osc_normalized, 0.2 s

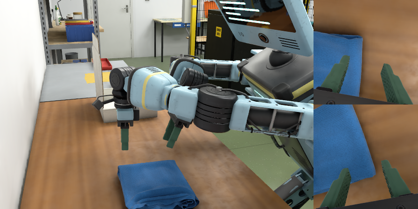R 497 27 102, 38 9 -92, 9 -99 -6, 50. L 641 36 104, 4 9 -100, 6 -99 -8, 52. Base. Camera 608 912 561, -8 -93 -35, -100 8 0

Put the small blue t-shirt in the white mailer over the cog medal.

[0.017, 0.001, -0.090, 0.027, -0.015, 0.113, 0.03, -0.007, 0.060, -0.099, 0.025, -0.052, 0.108, 0.06, 0.000, 0.000, 0.000]
